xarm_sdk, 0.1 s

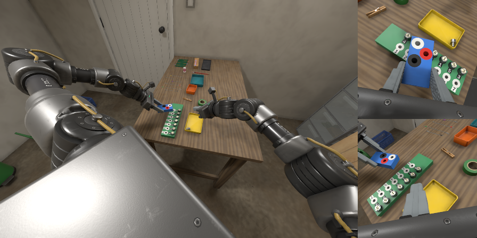R 513 340 147, 7 81 -59, 100 -9 0, 0. L 408 516 104, 56 -38 -74, -56 -83 0, 45. Camera 105 56 610, 47 47 -75, 71 -70 0
right.set_servo_cartesian([513.5, 339.5, 147.0, -179.9, -54.2, 84.9])
right.set_gripper_position(0)
left.set_servo_cartesian([407.9, 515.9, 104.2, -179.8, -42.3, -34.4])
left.set_gripper_position(345)

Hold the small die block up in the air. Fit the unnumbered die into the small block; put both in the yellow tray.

right.set_servo_cartesian([505.9, 338.9, 139.3, -179.9, -54.1, 81.5])
right.set_gripper_position(155)
left.set_servo_cartesian([407.8, 516.1, 104.2, -179.8, -42.3, -34.4])
left.set_gripper_position(268)
